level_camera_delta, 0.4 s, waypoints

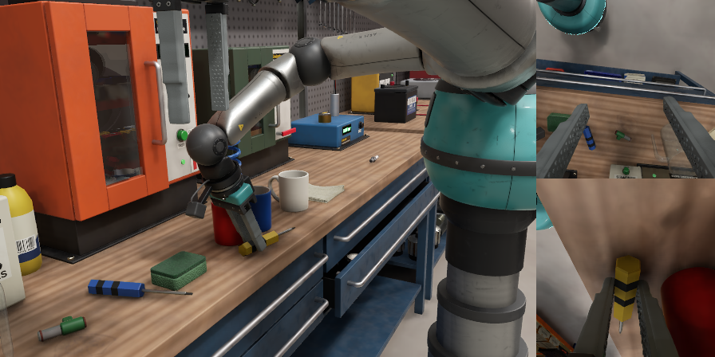R -40 366 883, 30 90 31, -72 0 70, 22. L -69 57 498, 0 100 0, -33 0 -95, 80. Camera 384, -1 26 96, 100 4 0

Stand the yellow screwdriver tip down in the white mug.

R484418498495503505478 L500500500
